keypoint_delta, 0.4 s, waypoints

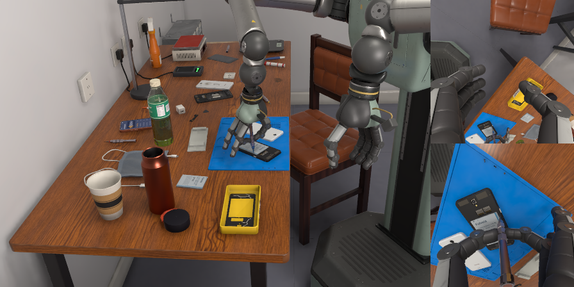R 56 711 1246, -4 100 8, -88 0 -47, 5, tips 0 -13 129, 23 81 144, 0 10 131, -23 81 144. L 245 553 862, -16 98 -8, -90 -18 -40, 52, tips 0 36 145, 23 -34 146, 0 -34 146, -23 -34 146. Base. Camera 770, -4 49 87, 100 8 0

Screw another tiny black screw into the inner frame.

R500496500496500498504500502t500522482i500501500m500467469r500501500 L500500499496500499504502502t500500500i500500500m500500500r500500500 B500500500
